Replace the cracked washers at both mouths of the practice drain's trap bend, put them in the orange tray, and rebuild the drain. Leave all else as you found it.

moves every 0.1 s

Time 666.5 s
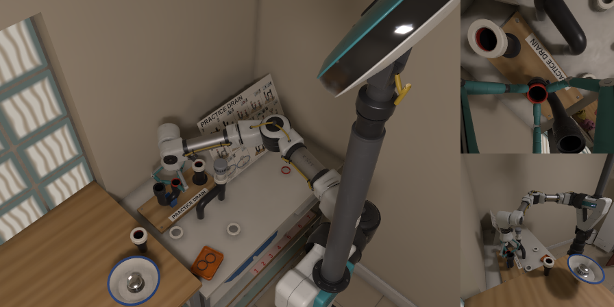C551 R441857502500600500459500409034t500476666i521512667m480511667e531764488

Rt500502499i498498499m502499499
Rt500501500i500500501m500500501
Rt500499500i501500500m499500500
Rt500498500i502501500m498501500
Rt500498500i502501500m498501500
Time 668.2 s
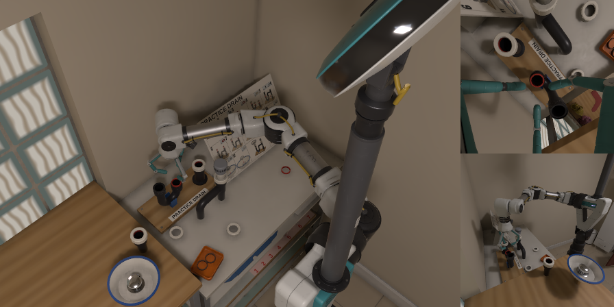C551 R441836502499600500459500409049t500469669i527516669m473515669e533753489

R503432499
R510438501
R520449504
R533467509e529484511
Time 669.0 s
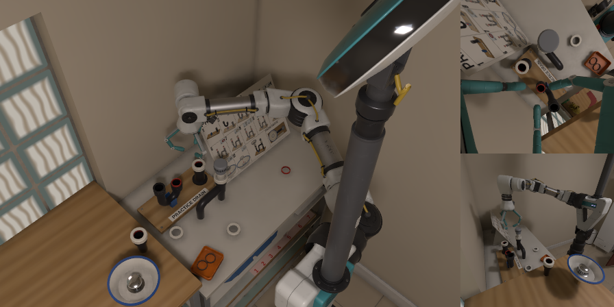C551 R462813509499600501459500409049t500469669i527516669m473515669e554742496

R560521517e554512515
R559521517500500499500e554512511
R559520517e554512508
R559521516e554514505
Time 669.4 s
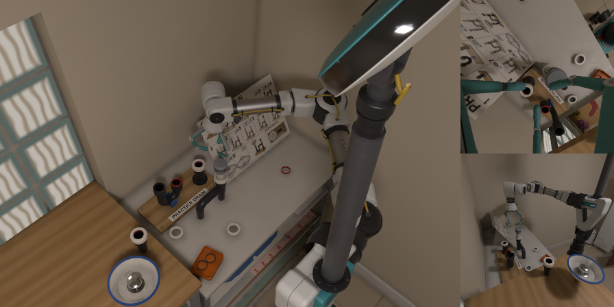C551 R483821516500600501459500409049t500469669i527516669m473515669e574746500

R559521516e554515502
R559521517e553514500
R559521517
R559520517
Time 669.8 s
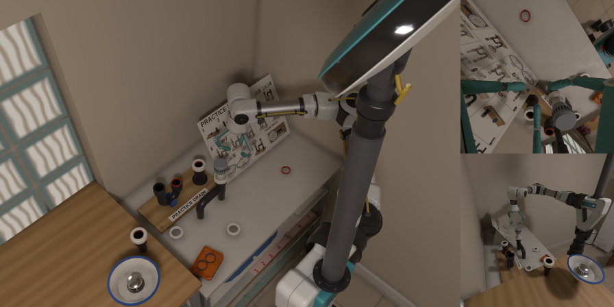C551 R503829522500600501459500409049t500469669i527516669m473515669e593751501

R559520517
R559520517
R559521517
R559521517e545513485
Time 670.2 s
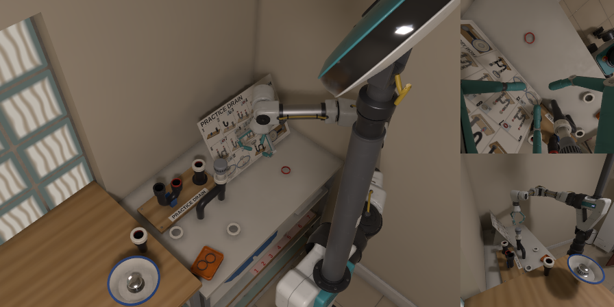C551 R524837529500600500459500409049t500469669i527516669m473515669e611757497

R559522517e542510484
R557525516
R553532515
R544541513
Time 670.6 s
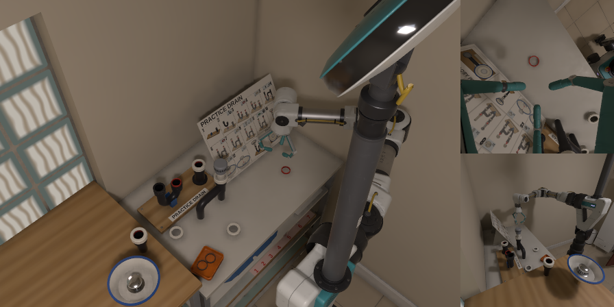C551 R544846535500600500459500409049t500469669i527516669m473515669e625761492

R533550510
R521556506
R511558503
R505551500
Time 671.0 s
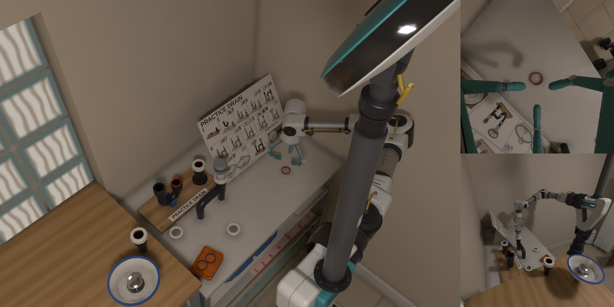C551 R553865539500600500459500409049t500469669i527516669m473515669e628765490

R502539499
R500524498
hold
R500503499
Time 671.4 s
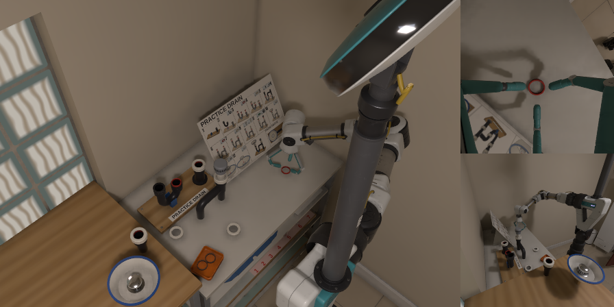C551 R554876539500600500459500409049t500469669i527516669m473515669e625768491

hold
R500499498
hold
hold
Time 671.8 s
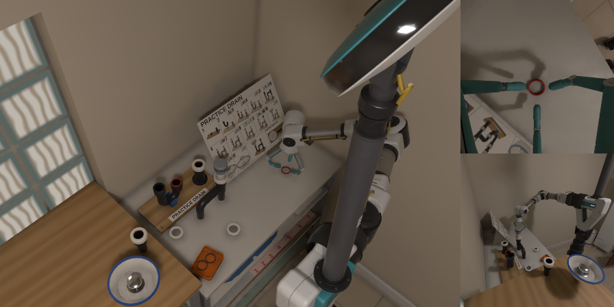C551 R554876539500600501459501409049t500469669i527516669m473515669e625768491

hold
R498506499
R497513500
R497517500499500500500e489502505
R498516499e489501505
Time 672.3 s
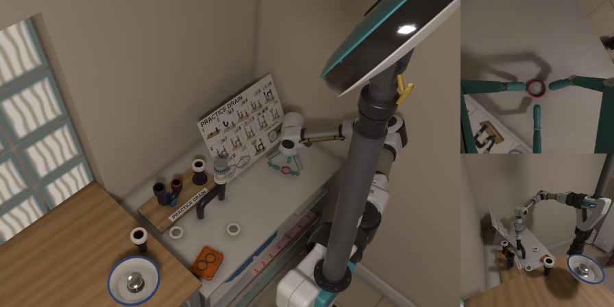C551 R553880539500600500459500409049t500469669i527516669m473515669e623768492

R499513499
R500511498
hold
hold
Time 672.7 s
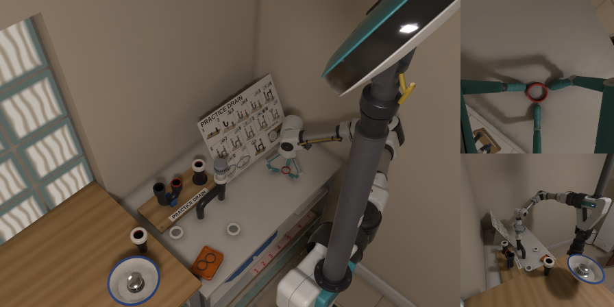C551 R553884539500600500459500409048t500470668i527516669m473515669e621769493

hold
Rt500505500i496497499m505498499
hold
hold
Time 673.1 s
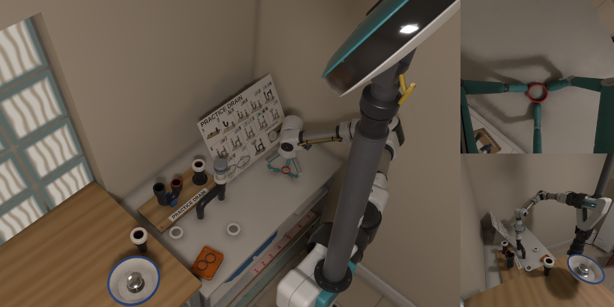C551 R553884539500600500459500409040t500474667i523513668m477513668e621769493

Rt500505500i495497500m505497500
hold
Rt500501501i499500500m500499500
Rt500501499i497499498m503498498
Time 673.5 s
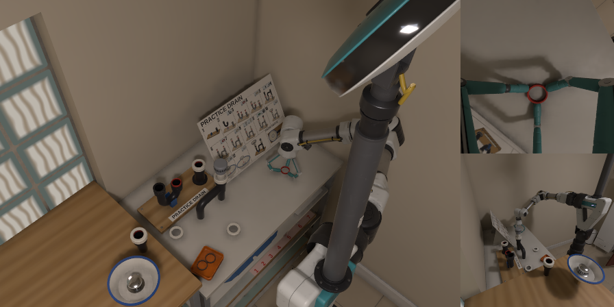C551 R553884539500600500459500409036t500476667i522512668m479512668e621769493

Rt500504498i495497497m505497497
R500501498
Rt500503499
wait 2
R500496498
